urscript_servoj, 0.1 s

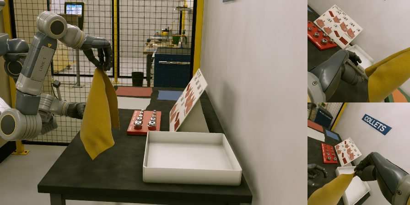R joints 26 79 -16 85 73 -98 -11, 542 -136 374, 26 33 -91, 57 70 42, 0, tips 15 44 124, 22 51 126, 5 47 126, -12 47 122, -28 49 110. L joints 9 20 -64 113 -44 -68 132, 502 -48 163, 70 -67 -23, -70 -71 -5, 42, tips 15 -18 124, 24 -75 126, 6 -75 125, -9 -40 66, -21 -39 60. Torso joints 537. Base. Camera 771 -1197 554, -5 96 -27, 100 6 2
servoj([0.4542, 1.3856, -0.2879, 1.4820, 1.2679, -1.7092, -0.1941]) # right
rq_move(255) # right
set_thumb([0.015, 0.044, 0.124]) # right
set_index([0.022, 0.051, 0.126]) # right
set_middle([0.005, 0.047, 0.126]) # right
set_ring([-0.012, 0.047, 0.122]) # right
set_little([-0.028, 0.049, 0.110]) # right
servoj([0.1641, 0.3565, -1.1249, 1.9705, -0.7656, -1.1868, 2.3059]) # left
rq_move(144) # left
set_thumb([0.015, -0.018, 0.124]) # left
set_index([0.024, -0.075, 0.126]) # left
set_middle([0.006, -0.075, 0.125]) # left
set_ring([-0.009, -0.040, 0.066]) # left
set_little([-0.021, -0.039, 0.060]) # left
set_torso([0.537])
set_base([0.000, 0.000, 0.0000])

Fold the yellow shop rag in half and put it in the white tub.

servoj([0.4554, 1.3959, -0.2975, 1.5080, 1.2323, -1.7042, -0.1376]) # right
set_thumb([0.021, 0.079, 0.103]) # right
set_index([0.018, 0.027, 0.114]) # right
set_middle([0.005, 0.036, 0.119]) # right
servoj([0.1841, 0.3353, -1.1330, 1.9629, -0.7938, -1.1350, 2.3312]) # left
set_ring([-0.010, -0.040, 0.065]) # left
set_little([-0.021, -0.039, 0.059]) # left
